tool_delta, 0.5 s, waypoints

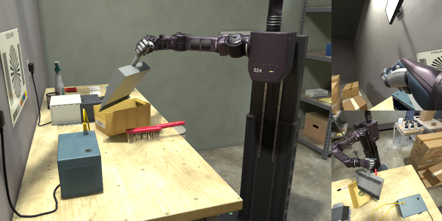R -57 147 1242, 44 42 -79, -59 -53 -61, 0, tips 29 55 86, 17 35 53, 5 33 55, -8 29 53, -18 27 52. Camera 556, 0 30 95, 100 0 0

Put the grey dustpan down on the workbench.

R501436613528487466500t500500500i500500500m499507493r498507488l499508485
